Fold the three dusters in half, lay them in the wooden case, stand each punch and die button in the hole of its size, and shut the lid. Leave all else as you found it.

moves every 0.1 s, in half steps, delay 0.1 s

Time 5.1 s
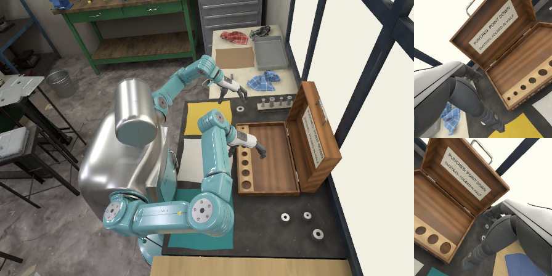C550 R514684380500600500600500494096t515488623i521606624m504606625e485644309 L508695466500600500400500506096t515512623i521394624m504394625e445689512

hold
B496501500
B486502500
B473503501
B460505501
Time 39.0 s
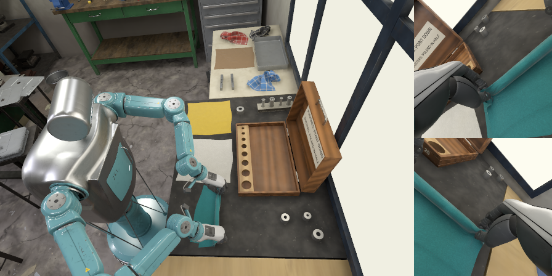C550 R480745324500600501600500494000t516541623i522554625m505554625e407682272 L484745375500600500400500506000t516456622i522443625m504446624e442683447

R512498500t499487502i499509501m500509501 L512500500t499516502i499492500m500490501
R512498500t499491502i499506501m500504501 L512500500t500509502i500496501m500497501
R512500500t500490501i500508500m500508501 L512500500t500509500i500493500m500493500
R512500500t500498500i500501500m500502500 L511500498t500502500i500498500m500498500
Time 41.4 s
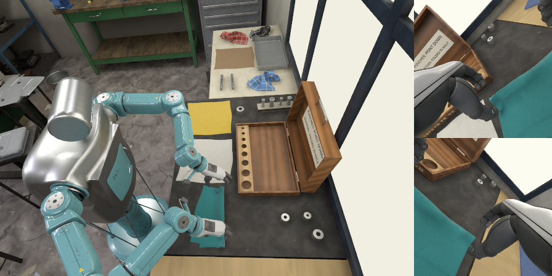C550 R481730324499600500600501494055t515511625i521583626m504580626e407676271 L484730375499600499400499506054t515488624i521419626m504419626e443676449

R454516492499500506500t500502500i500495500m500496500 L455516512498500504500t500498500i500505500m500505500e500502522
R452518493499500506500t500502500i500496500 L453518512497500507500t500498500i500503500
R452518493501500504500m500498499 L451518513497500507500i500503500
R451520491501500504500t500508499i500493499m500497499 L451522513496500505500t501490499i500507499m500504499
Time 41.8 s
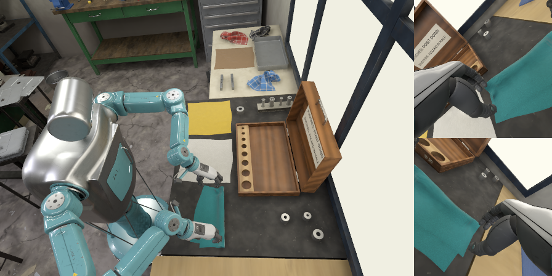C550 R471733322496600500600504494043t515516625i521575626m504575626e401677268 L474733378496600497400496506043t515483625i521425626m504425626e443677453

R449524491501500504500t500501500i500499500m500499500 L450524516496500505500t500499500i500501500m500501500
R453528490501500504500t500501500i500501500m500501500e471500485 L455528515496500505500t500501500i500499500m500499500
R461532492501500504500 L463530512496500505500t500503500
R477534494501500504500 L478534507
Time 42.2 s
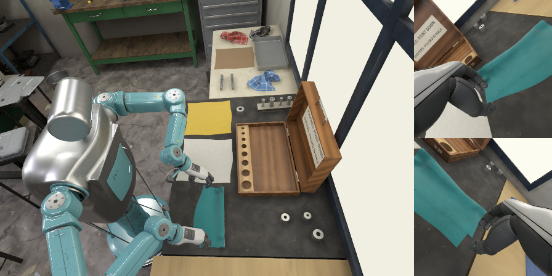C550 R461738320493600500600507494039t515519625i521573626m504574625e395678264 L464739381492600494400493506039t515480624i521427625m504426625e443681458

R491534497 L492532503
R499530498 L500528500501500502500
R501522502 L500520500
R501512502 L500512500e500498500
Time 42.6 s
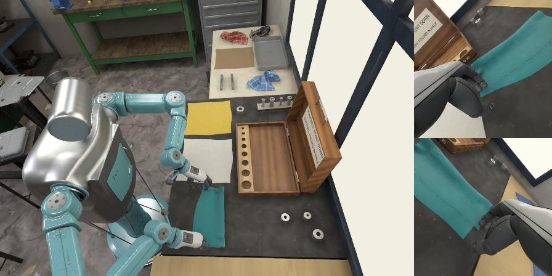C550 R458745319492600501599509494040t515519625i521574626m504574625e393679264 L462745381491599494401492506040t515481624i521426625m504425625e442685459

R500504500
hold
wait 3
R500502500 L500502500
hold
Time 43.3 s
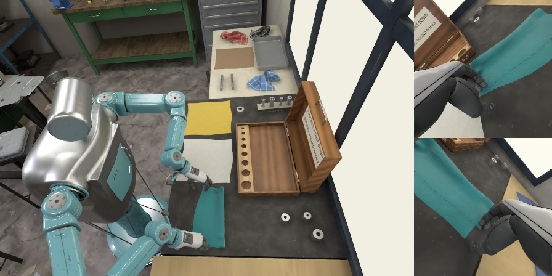C550 R458746320492600501599508494040t515519625i521574626m504574625e393680264 L462746381491599494401491507040t515481624i521426625m504425625e442685459

R500504500 L500504500
hold
R500504500 L498504501
hold
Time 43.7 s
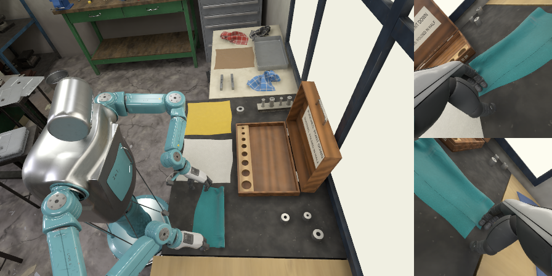C550 R459746320492600501599508494039t515519625i521574626m504574625e393680264 L462746381491599494401491507040t515481624i521426625m504425625e442685459

L500504500
R497504499 L497504499m501501500
R491504501 L492504498
R487502502 L487504499
